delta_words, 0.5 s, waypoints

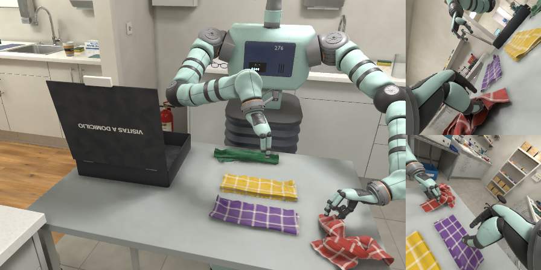R 180 415 764, 18 98 1, 6 0 -100, 13, tips 13 22 105, 13 57 105, 6 37 62. L 358 556 664, -54 83 -13, 84 55 5, 12, tips 13 -22 104, 13 -57 105, 6 -37 62. Base. Camera 598, 0 43 90, 100 -1 0

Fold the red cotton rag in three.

R right 0 open 1t500499500i500500500m500500500 L left 2 up 4 tipaway 0 close 4t500497500i500503500m500500499 B500500500
